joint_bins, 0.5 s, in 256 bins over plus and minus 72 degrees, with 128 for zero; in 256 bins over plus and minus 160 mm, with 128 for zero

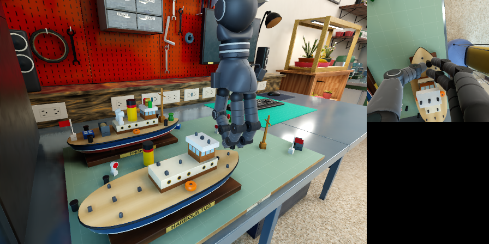R joints 116 39 -121 128 -71 12 1, 582 -204 988, -8 -4 -100, -99 13 7, 3, tips 0 -14 176, 15 16 178, -15 6 176. Torso joints 716. Camera 300 76 1174, 82 -44 -36, -47 -88 3

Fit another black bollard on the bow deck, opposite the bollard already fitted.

126 124 130 131 130 127 132 0 128 128 128 128 128 128 128 128 128 129
